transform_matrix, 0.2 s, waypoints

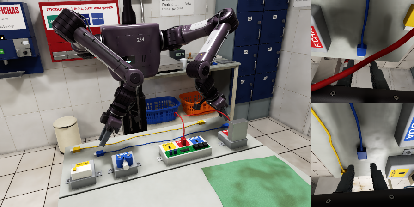R 433 -217 64, 0 -53 -85, 100 1 -1, 31. L 418 349 63, -1 54 -84, -100 -2 1, 31. Base. Camera 1199 -199 520, -89 24 -39, 28 96 -5
right matrix: -0.018 1.000 -0.001 0.433 0.847 0.015 -0.532 -0.217 -0.532 -0.011 -0.847 0.064; gripper: 0.031
left matrix: 0.011 -1.000 -0.014 0.418 -0.845 -0.017 0.535 0.349 -0.535 0.005 -0.845 0.063; gripper: 0.031
base: 0.000 0.000 0.000

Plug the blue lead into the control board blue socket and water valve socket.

right matrix: -0.018 1.000 -0.002 0.433 0.848 0.015 -0.531 -0.217 -0.530 -0.011 -0.848 0.063
left matrix: 0.011 -1.000 -0.014 0.418 -0.845 -0.017 0.534 0.348 -0.534 0.006 -0.845 0.063
